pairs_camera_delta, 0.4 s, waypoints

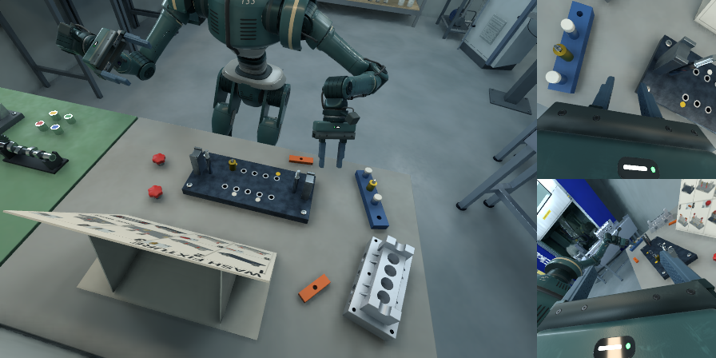R -355 -311 670, 93 36 -13, -38 91 -19, 110. L 182 -45 737, -3 96 27, -100 -1 -7, 42. Base. Camera 618, 6 -62 -78

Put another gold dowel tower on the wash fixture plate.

R: position x=+0 y=+0 z=+0 | L: position x=+119 y=+19 z=+0 rotation rx=+0.1 ry=-8.1 rz=-10.8
